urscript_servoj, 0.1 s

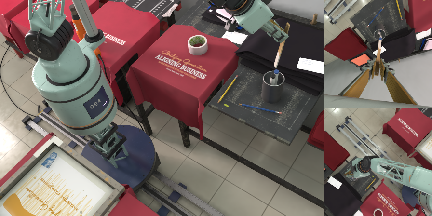R joints -19 25 111 63 27 -86, 767 404 352, 30 54 -79, -81 58 9, 15. Torso joints 233. Base. Camera 1091 -427 1127, -48 39 -79, 78 61 -17
servoj([-0.3360, 0.4411, 1.9410, 1.0929, 0.4774, -1.5093])
rq_move(234)
set_torso([0.233])
set_base([0.000, 0.000, 0.0000])

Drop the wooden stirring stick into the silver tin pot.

servoj([-0.3517, 0.4636, 1.9290, 1.1032, 0.4497, -1.6278])
rq_move(255)
set_base([0.000, 0.000, -0.0001])
